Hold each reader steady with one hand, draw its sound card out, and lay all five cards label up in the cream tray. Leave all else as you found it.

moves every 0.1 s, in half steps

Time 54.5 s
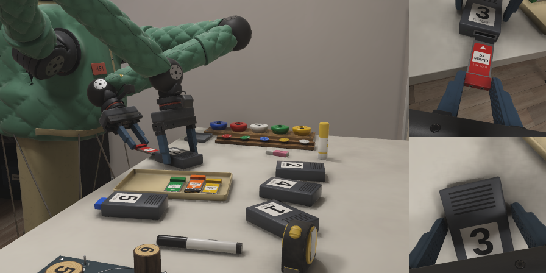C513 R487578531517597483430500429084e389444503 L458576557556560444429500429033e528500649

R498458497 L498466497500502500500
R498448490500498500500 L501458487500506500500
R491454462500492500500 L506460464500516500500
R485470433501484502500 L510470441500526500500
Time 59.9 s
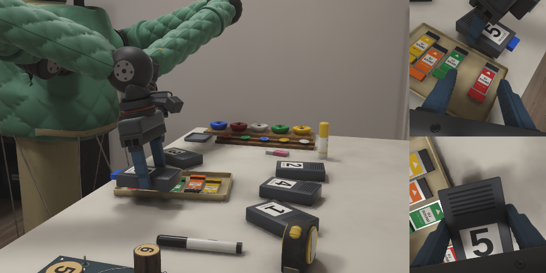C513 R478570464519598493468500405069e350469492 L470557497516562423402499479054e519480644

R532494563500518500500 L512496514503456500500
R530494564500518500500 L510498515503456500500
R533492567499520498500 L510498515503456500500
R532494566500520500500 L511496516503456500500
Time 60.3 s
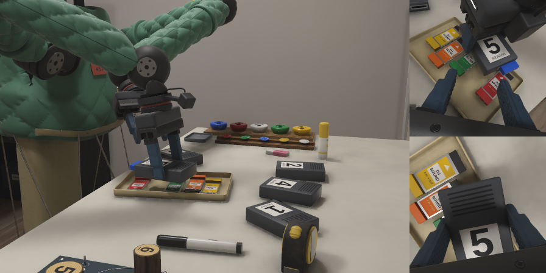C513 R485570477518598490455500410069e360460494 L473558499538564433413499450054e515479639

R532494566500518500500 L510496518503456500500
R530496564500518500500 L510496518503456500500
R528496561500518500500 L507498517503458500500
R526494555500516500500 L508496514502462499500
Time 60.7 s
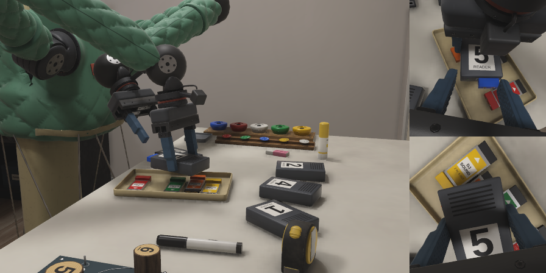C513 R491570489516598488444499417069e371451498 L475558502555565448432500427054e508479633

R520494542502512499500 L504498512502474499500
R512494528502508499500 L503498508500482500500e491532480
R505494514e518510495 Le499532488
Re511514492
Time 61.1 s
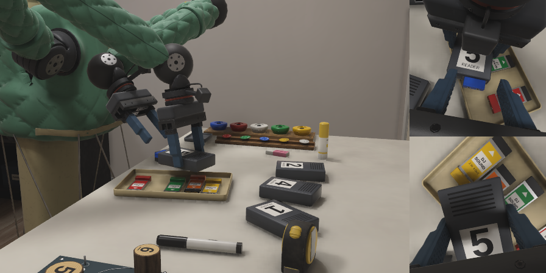C513 R494570493516598488440500420069e377448499 L476558503560565454440500420054e506481630

L500496503
hold
hold
hold
L500504503
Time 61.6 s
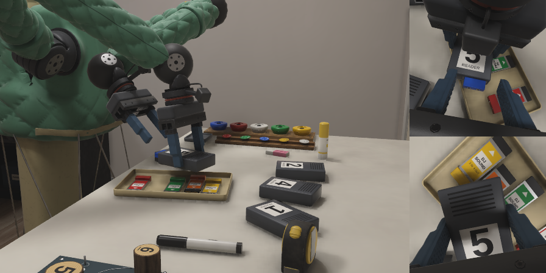C513 R494569493516598488440500420069e376449499 L476558503560565454440500420054e506481630

L503514500
L504528499
L506536498
L506532498501500502500e501546487
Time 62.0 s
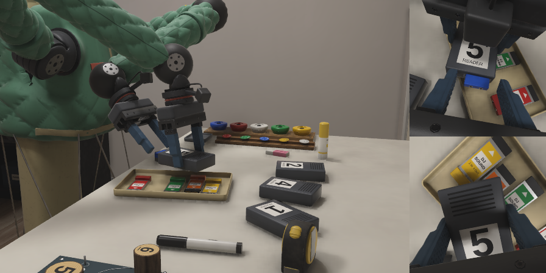C513 R494570493516598488440500420069e376449499 L477565502560565454440500420054e506485629

L504520499e502546489
L501508502e500536490
L500500503499500498500e499526491
Le497518492
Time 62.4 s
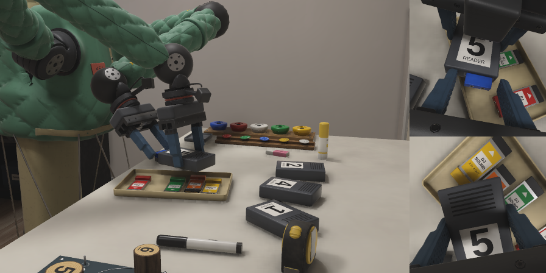C513 R494569493516598488440500420069e376449499 L478567502561566455440500420054e508489629

L498498504500500500468
hold
L498496501
hold
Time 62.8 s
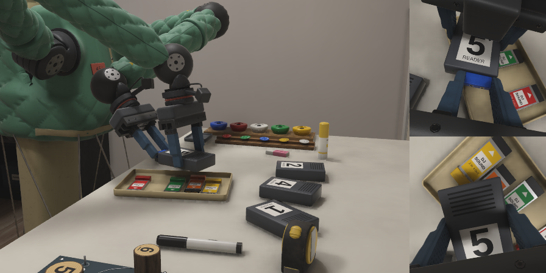C513 R494569493516598488440500420069e376449499 L477567502560566455440500420033e508490629

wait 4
L495496506
L486496512
L473496521
L459496532
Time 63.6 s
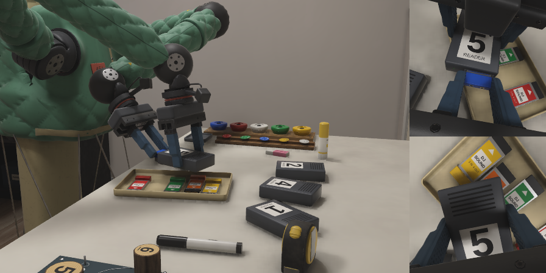C513 R493570494516598488440500420069e376449499 L476567503560566455440500420033e508489629

L447496540
L442496543
L442496543
L450496537e498518494
